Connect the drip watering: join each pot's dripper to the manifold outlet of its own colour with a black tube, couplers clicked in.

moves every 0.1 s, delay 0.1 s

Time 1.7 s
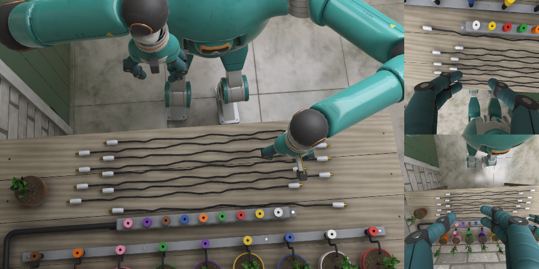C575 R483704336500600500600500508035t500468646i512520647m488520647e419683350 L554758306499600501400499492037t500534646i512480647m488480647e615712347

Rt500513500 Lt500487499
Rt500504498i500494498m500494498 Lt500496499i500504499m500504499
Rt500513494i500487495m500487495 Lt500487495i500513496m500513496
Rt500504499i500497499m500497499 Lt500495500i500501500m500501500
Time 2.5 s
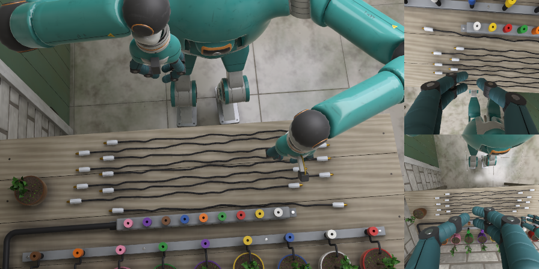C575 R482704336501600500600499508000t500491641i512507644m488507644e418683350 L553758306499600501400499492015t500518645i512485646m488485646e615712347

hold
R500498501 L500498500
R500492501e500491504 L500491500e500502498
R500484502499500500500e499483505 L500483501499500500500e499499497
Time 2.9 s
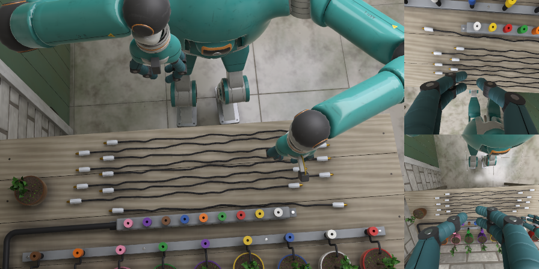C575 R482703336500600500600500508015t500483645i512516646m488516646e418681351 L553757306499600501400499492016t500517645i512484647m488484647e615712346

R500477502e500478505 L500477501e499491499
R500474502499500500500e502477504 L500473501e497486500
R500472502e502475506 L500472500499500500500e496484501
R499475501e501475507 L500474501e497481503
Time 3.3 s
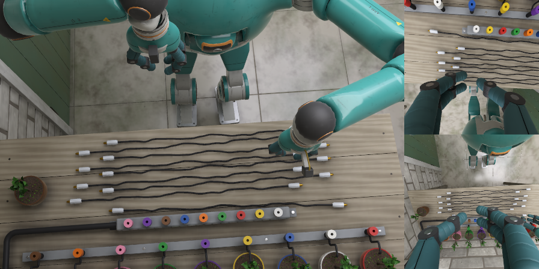C575 R482692337501600498600499508016t500483645i512516646m488516646e419671354 L553746306499600499400499492016t500517645i512484647m488484647e614707346

R499477501e500477506 L500476501e496479504
R500478501499500500500e500478506 L500477500e496479505
R500479501e501479506 L500479500e496479506
R500481501e501480506 L500481501e495480507
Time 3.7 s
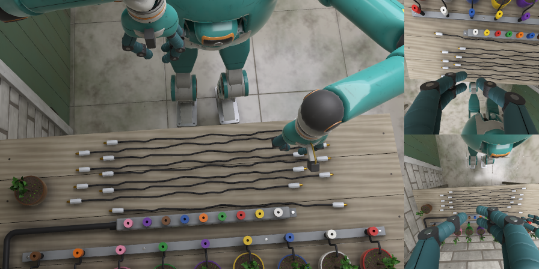C575 R482681338501600497600499508016t500483645i512516646m488516646e419661356 L553734307499600499400499492016t500517645i512484647m488484647e612697349

R500481500e502480508 L500481501e494480509
R500482499e502481509 L500482500e493481509
R500486497501500500500e503484508 L500488499e492485509
R500493495502500500500e503486509 L500496498501500500500e490489510
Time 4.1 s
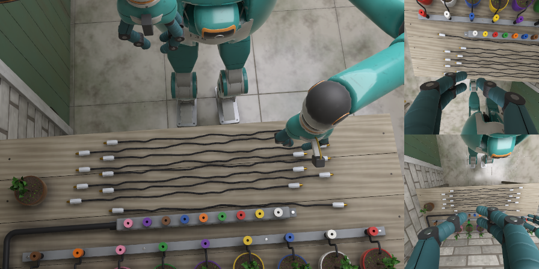C575 R482673338501600497600500508016t500483645i512516646m488516646e421652360 L553726307499600499400499492016t500517645i512484647m488484647e609689353

R501501494502500500500e502493505 L500503497502500500500e492497505
R501504495 L500506498
R500505496
hold
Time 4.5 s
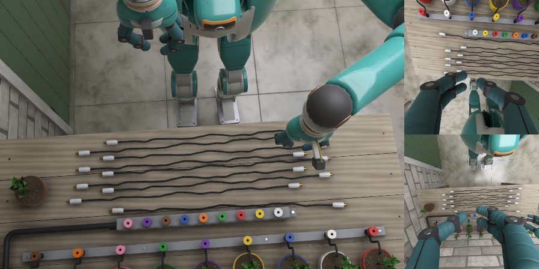C575 R482674336500600501600500508016t500483645i512516646m488516646e421651361 L553729306499600502400499492016t500517645i512484647m488484647e607689354

hold
R494508496e494499504 L506503499e503497503
R489521486500502500500e487500508 L513510494500501500500e507496505
R483534476500506500500e483505505 L519517490500505500500e510502505
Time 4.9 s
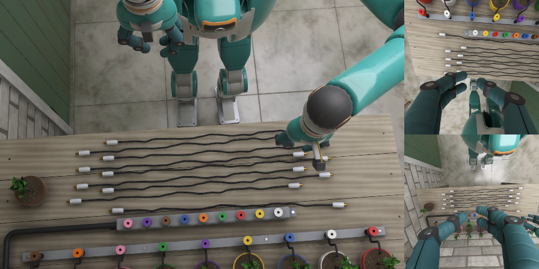C575 R480676334501600499600500507016t500483645i512516646m488516646e418651363 L555729305499600500400499493016t500517645i512484647m488484647e608688355

R479543471500510500500e480514500 L524522488500510500500
R478544471500515500500 L525522488500516500500
R480542473499520500500 L524520489500521500500
R482539476499522500500 L521520491499523500500
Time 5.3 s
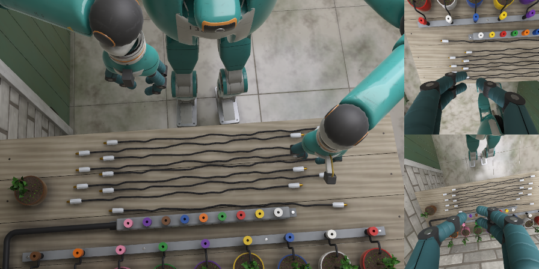C575 R472695321500600500599500488016t500483645i512516646m488516646e411658361 L565738300499600501401499512016t500517645i512484647m488484647e613693357

R483536478499522500500 L519518491499524499500
R484536479500522500500 L519518491500524499500
R485536479500522500500 L518518491500523500500
R485536479499522500500 L519519492500524500500
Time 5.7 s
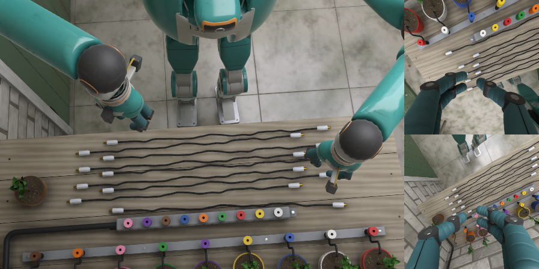C575 R465710313500600500591500460016t500483645i512516646m488516646e407663359 L573746296500600501409500542016t500517645i512484647m488484647e615697357

R485535480499522500500 L518518492499524500500
R485537480500522500500 L518518492499524499500
R486537480500522500500 L518519491500524499500
R486537480499522500500e499512494 L517519491500524500500
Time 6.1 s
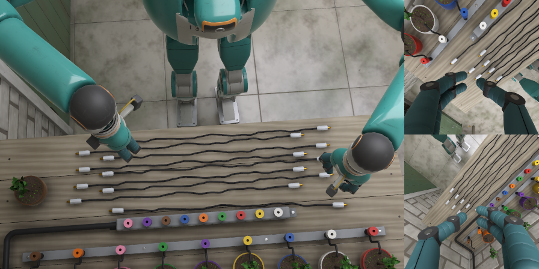C575 R457728302500600500569500428016t500483645i512516646m488516646e405672356 L582756292500600500434500575016t500517645i512484647m488484647e617702358

R486537481499522500500e500511494 L517519492500524500500
R486537482499522500500e501513492 L517520492500524500500
R486540481500522500500e502516491 L517522492500524500500
R486541480499523500500 L517522491499523500500
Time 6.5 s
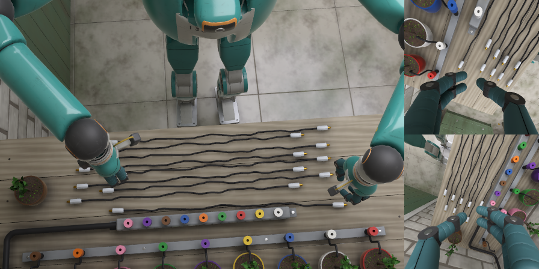C575 R451745294500600499541499409016t500483645i512516646m488516646e406678352 L589765288500600500465500594016t500517645i512484647m488484647e617707358

R486545480499523500500 L518524491499521499500
R485550479500520500500 L518528492500517499500
R484554478500516500500 L518530491500513500500
R486556480499510500500e510530486 L516533492500507500500
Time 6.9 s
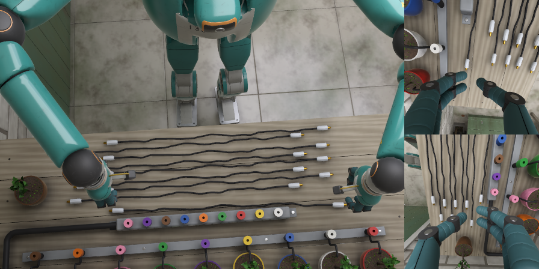C575 R445767284500600500510500400016t500483645i512516646m488516646e409690346 L597776284500600499493501600016t500517645i512484647m488484647e615713357

R488555484499505500500e512530488 L514533494
R493543489e509526491 L508527497
R496530494e506519495 L504517498
R498517499 L501511500
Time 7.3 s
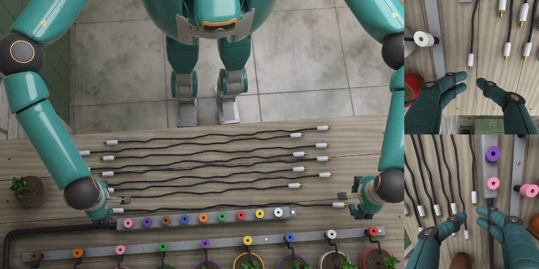C575 R440788278500600499502499400016t500483645i512516646m488516646e413702341 L602789282500600499497501600016t500517645i512484647m488484647e612719356

R500503499 L500501499
hold
hold
hold
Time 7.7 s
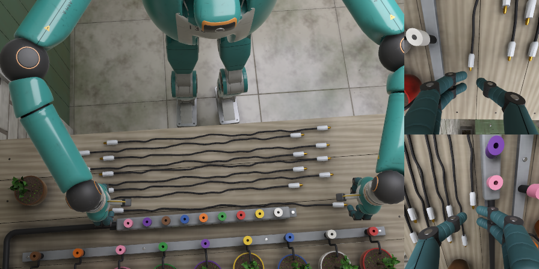C575 R440791278500600499503499400016t500483645i512516646m488516646e413702341 L602791282500600499497501600016t500517645i512484647m488484647e612719356

Le500494499
R500499500 Le499488497
Le498486497
Le498487497
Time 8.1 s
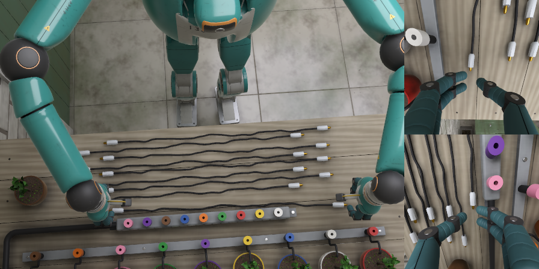C575 R440791278500600499503499400016t500483645i512516646m488516646e413702342 L602791282500600499497501600016t500517645i512484647m488484647e611715355

Le497487497
Le497487496
Le496487496
L500500500e495489496
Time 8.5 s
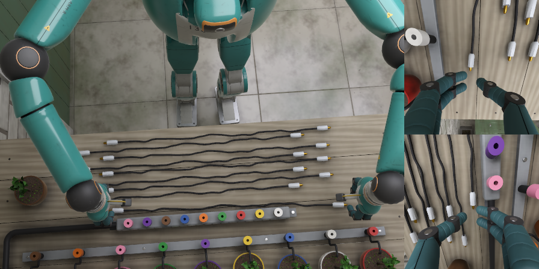C575 R440791278500600499503499400016t500483645i512516646m488516646e413702341 L602791282500600499497501600016t500517645i512484647m488484647e610710353

Le496492498
L500500500500501500500
L500500500
hold
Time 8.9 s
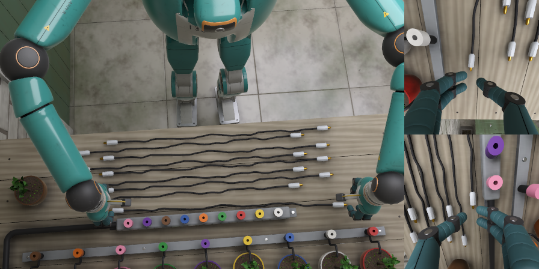C575 R440791278500600499503499400016t500483645i512516646m488516646e413702342 L602791282500600499497501600016t500517645i512484647m488484647e609708353

hold
R500505499494500500500
R500509499488500500500
R500511501485500500500
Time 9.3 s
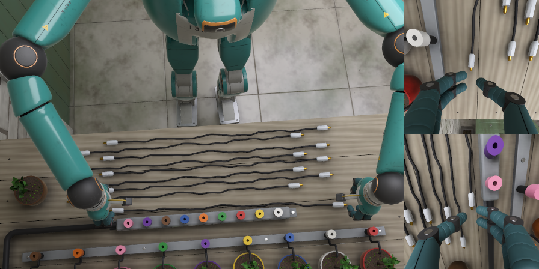C575 R440793277500600490503490401016t500483645i512516646m488516646e410701343 L602791282500600499498501600016t500517645i512484647m488484647e609708353

R501511501486500499500
R502512500492500499500
R501513500
R500512500
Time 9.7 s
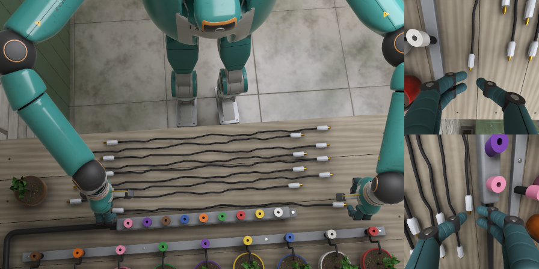C575 R441798277501597477503477403016t500483645i512516646m488516646e407702345 L602791282500600499498501600016t500517645i512484647m488484647e609708353

R499510500
R501507501
R501502504 L499501500
R501502509500500500500 L492505498
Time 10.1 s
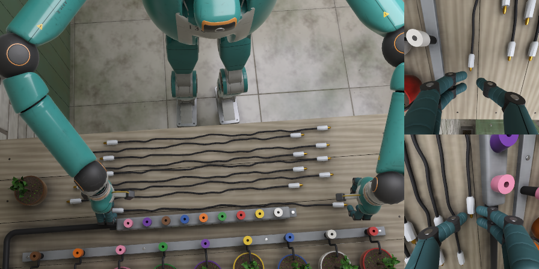C575 R440801278501597477502477403015t500485645i512517647m488516646e407703345 L602791282500600499498501600016t500517645i512484647m488484647e609708353

R500502512t500498501e496493502 L485510497500501500500
R500502512504500500500t500497501 L482512497
R500502511508500501500 L483512497500501500500
R502503506511500501500t500497501i500497500 L489511497
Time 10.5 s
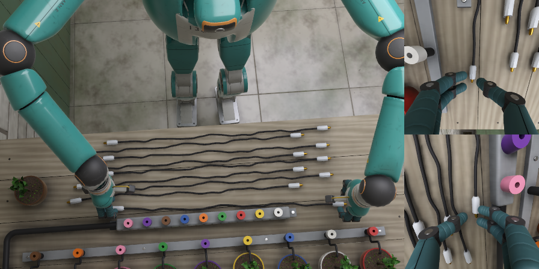C575 R441800282501598481502481402018t500483645i512520647m488516646e407701345 L595796281500600499499501600016t500517645i512484647m488484647e605711351

R506505502513500500500t500499500i500495500 L496512499
R514506501512500500500i500494500 L500511499
R520507502510499501500t500501500i500494500 L501509499
R514503501506499500500i500497500 L501506500
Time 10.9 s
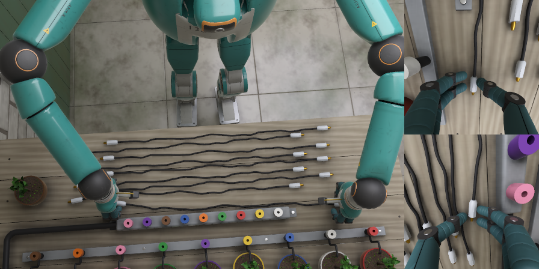C575 R445801282500600497502497400015t500484645i512515647m488516646e414706341 L594801280500600499499501600016t500517645i512484647m488484647e603715350

Rt500499501i500501500 L500506500
R501503501501500500500i500501500
Rt500498501i500501500
hold
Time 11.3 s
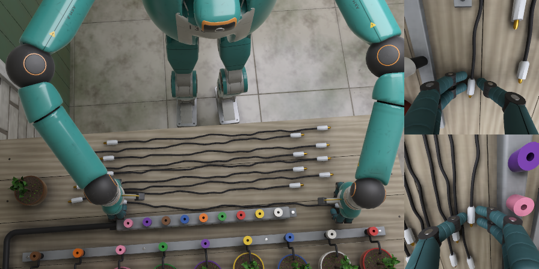C575 R447801283500600499502499400014t500484645i512515646m488516646e415706340 L594802281500600499499501600016t500517645i512484647m488484647e603715350

Ri500502500
hold
R504502501t500497501 L503502499
R507502501 L505501500
L505502500
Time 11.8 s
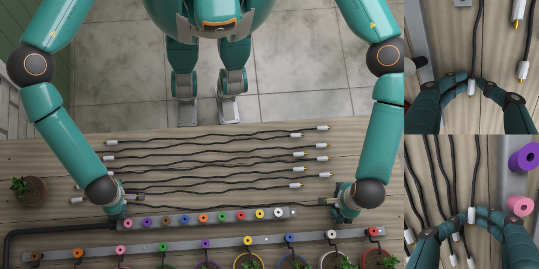C575 R447801283500600499502499400015t500484645i512516646m488516646e416706340 L595802281500600499499501600016t500517645i512484647m488484647e603715350

Rm500500501
R501503500
hold
Rt500498501
Lt500501501
Rt500503501i500497500m500496500 Lt500497500i500504500m500504500
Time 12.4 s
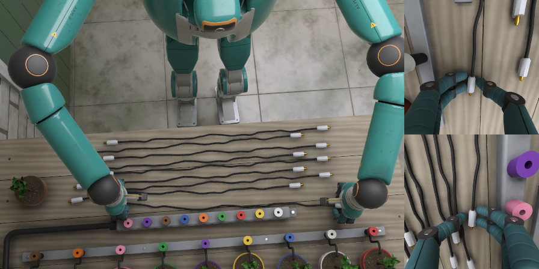C575 R448801282500600499502499400016t500483645i512516646m488515647e416706340 L596802281500600499499501600015t500516645i512484646m488484647e603716350

R501502501t500504500i500496500m500495500 Lt500496500i500505500m500505500
Rt500505500i500496500m500494500 Lt500495500i500505500m500505500
Rt500506500i500496500m500494500 Lt500498500i500505500m500501500
Rt500501500i500495500m500500499 Lt500501500i500505500
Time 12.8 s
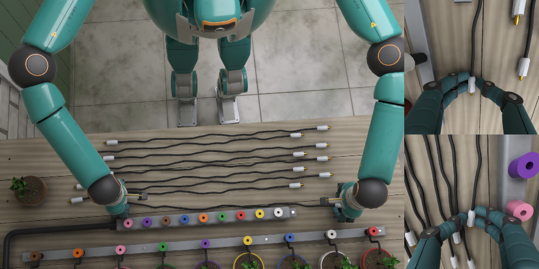C575 R448801283500600499502499400010t500485646i512513647m488511647e416706340 L596802281500600499499501600010t500515646i512488647m488487647e603715350

Rt500502499i500499500m500498499 Lt500493497i500505498m500506498
Rt500515493i500491496m500488495 Lt500479490i500514493m500517493
Rt500527485i500481490m500478489 L500503500t500468481i500522487m500525487
Rt500535477i500474485m500471484 Lt500466478i500526485m500527485
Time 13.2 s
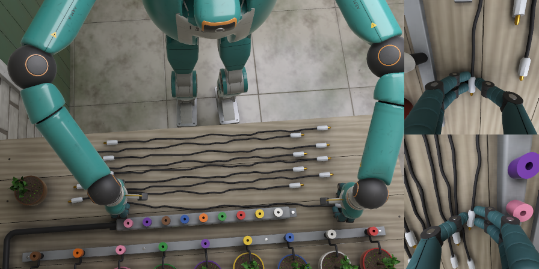C575 R449801283500600499502499400007t500487645i512511646m488510646e416706340 L596802281500600499499501600006t500512645i512491646m488489646e603716350

R500499500i500474486m500472485 L500500500
R500488500t500533479 L500488500i500525486
R501472500t500530481i500476487m500474486 L499473500500499501500t500470482i500523487m500525487
R502454500499502498500t500525486i500481490m500478489e492471507 L498454500499494502500t500475486i500519490m500521490
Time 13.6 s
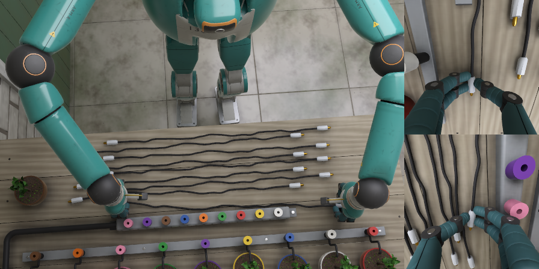C575 R449795282500600499503499400005t500489644i512511646m488511647e414703341 L595796280500600499499501600005t500512644i512491646m488489646e606711351

R502444501499505496500t500523488i500482492m500479490e489467510 L497444501499489503500t500477488i500518491m500519491
R500439500499507494500e484468515 L494438501498485506500
R496440500498510491500e480473518 L490440500498483509500
R490443499497514489500e476477522 L483444498497484513500
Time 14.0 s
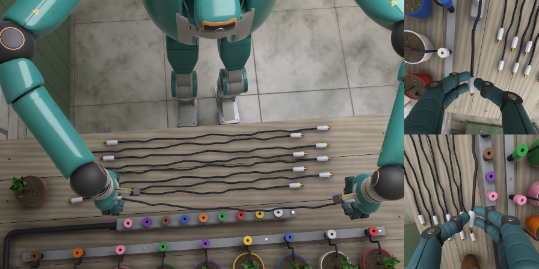C575 R449769283509599495491496400006t500489644i512512646m488511647e407689347 L593770280492600495477503597005t500512644i512490646m488489646e612696355

R483447497496516488500e474482525 L474448497497484517500
R474459496496518486500e472490526 L462460497499485521500
R469471494496520485500 L451471494499486523500
R471486493496519486500 L443487494500487523500t500475486i500519490m500521490
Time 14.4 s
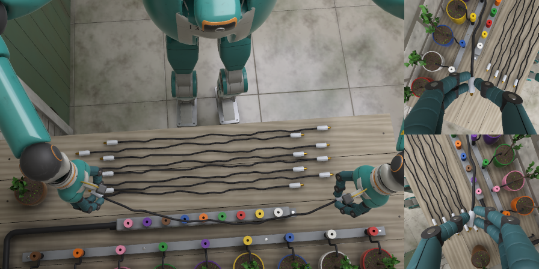C575 R439750281527595484463495407006t500489644i512512646m488511647e395683359 L576751279464593487455495589005t500512644i512490646m488489646e614691358

R479496493496517487500 L441496495501489523500t500472483i500522488m500523488e499508496
R490500494496514487500 L440501496501491521500t500469481i500524487m500526487
R499501495496511488500 L439502497500493519500t500468480i500525486m500527486
R504500494495509488500 L439501498498494518500
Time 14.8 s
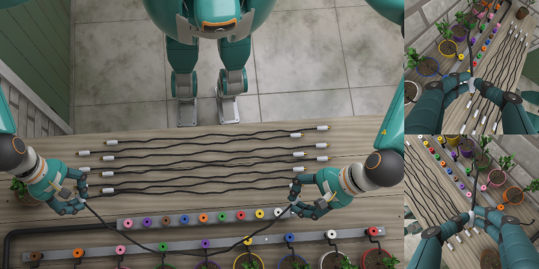C575 R433748277540587471443498418006t500489644i512512646m488511647e388686365 L548749277440577481447478582005t500511644i512490646m488489646e613695356

R505502495494509488500 L438503498497495517500
R505502495493509487500 L438502498495495516500e489514492
R505502495491509487500 L437502499493494515500
R506502496489509488500 L438502500491493515500
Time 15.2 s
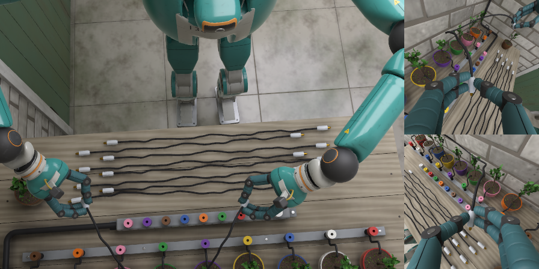C575 R436748275550574456432502426006t500489644i512512646m488511647e384689370 L520749276425559471446471579005t500511644i512490646m488489646e608702352

R508503496488510488500 L438504500490493515500
R511508494485511488500 L439506500487493514500
R515515491482512488500 L441510500485492512500
R516523487480514490500t500525486i500480490m500478489 L447515498483491511500e460506485
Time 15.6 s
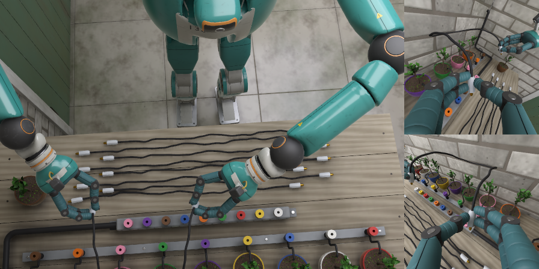C575 R441752271553552433421500438006t500489644i512512646m488511647e380694374 L493752276419536454443473578005t500511644i512490646m488489646e597707347

R515528484478515492500t500528483i500478488m500475487e508525481 L456518497482490509500e457510487
R515534481476516494500t500531481i500475487m500473485 L468524496481487505500e455515490
R514539478476516496500t500532479i500474486m500472484 L476525494479484502500e455521494
R512541475476516499500 L484527493480481500500
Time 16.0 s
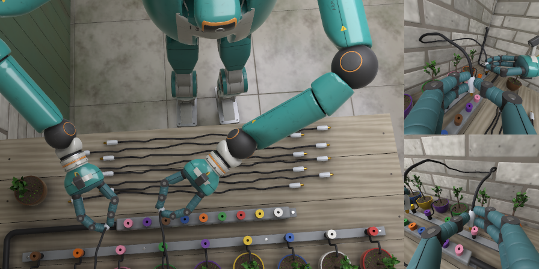C575 R447766263538520410409491459005t500489644i512511646m488511647e387710363 L478761274428513432431490571005t500511644i512490646m488489646e577714342

R510540474478515502500 L491526493483481498500
R508529479486510502500 L495518494489488498500
R505516485 L497510496t500470482i500524487m500525487
R502505491t500529482i500476488m500473486 L499504498499499500500t500475486i500520490m500521490
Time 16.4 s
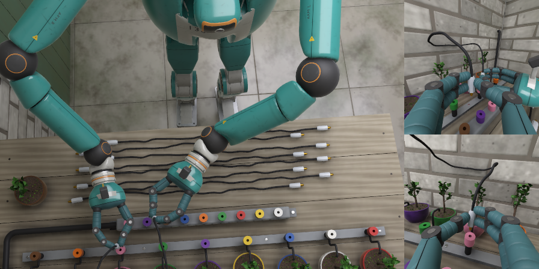C575 R450778254524501403405483476005t500489644i512511646m488511647e399729354 L475769271441502419419502559005t500511644i512490646m488489646e565725343

Rt500524486i500480490m500477489 Lt500477488i500518491m500520491
Rt500523488i500482491m500479490
hold
R500501500
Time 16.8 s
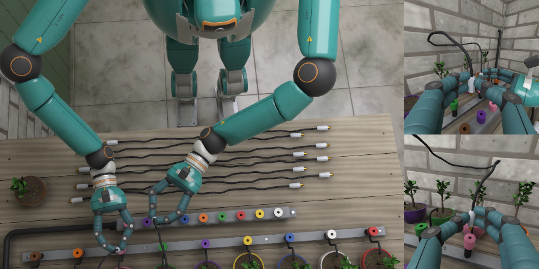C575 R450779253524501403404483476005t500489644i512512646m488511647e399729354 L475769271442502419419502558005t500512644i512490646m488489647e565725344

R499507500500499500500
R498513500500499499500
R498514501
R499511500
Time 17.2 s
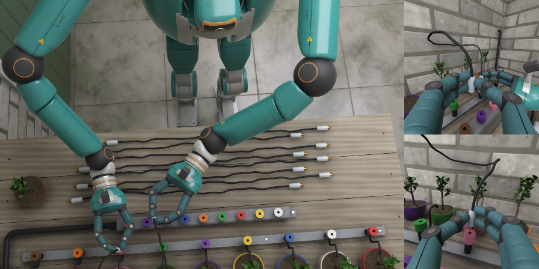C575 R450783253525501403405483475005t500489644i512512646m488511647e400733354 L475769271442502419419502558005t500512644i512490646m488489647e565725344

R500511500
R501513500e507507497
R500509500
Rt500525486i500480490m500477489
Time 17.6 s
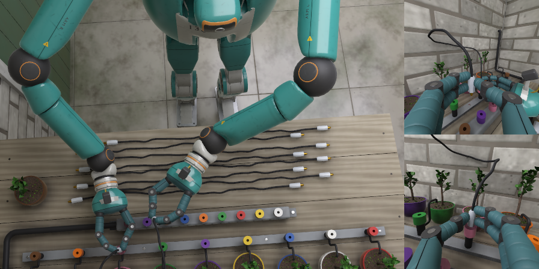C575 R450786253525500403404483475006t500489644i512512646m488511647e402735353 L475769271442502419419502558005t500512644i512490646m488489647e565725344

Rt500528484i500478489m500475487
R500507500t500530481i500475487m500472485
R500508500t500532479i500474486m500471484
R500511500503500501500
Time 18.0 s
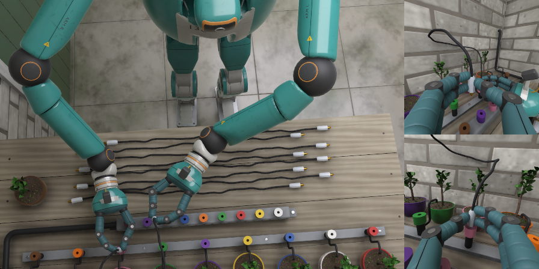C575 R450786253525499403404483476005t500489644i512512646m488511647e403735353 L475769271442502419419502558005t500512644i512490646m488489647e565725344

R500515500505500501500t500531480
R499518500505500501500
R499520500
R499521501505499501500
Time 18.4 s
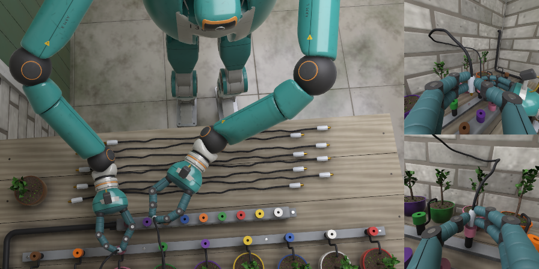C575 R450786253524501403404483476005t500490644i512512646m488511647e403735353 L475769272442502419419502558005t500512644i512490646m488489647e565725344

R499519501
R499514500503500500500
R499509500502500500500
R499505500501499500500
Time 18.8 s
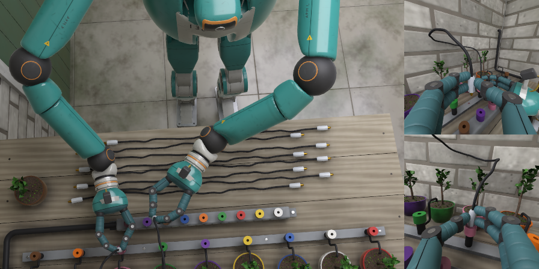C575 R450786253525501403404483476005t500490644i512512646m488511647e402735353 L475770271442502419419502558005t500512644i512490646m488489647e565726344

R500502500
R500500500501500500500
R500500499
R500500499500500500500
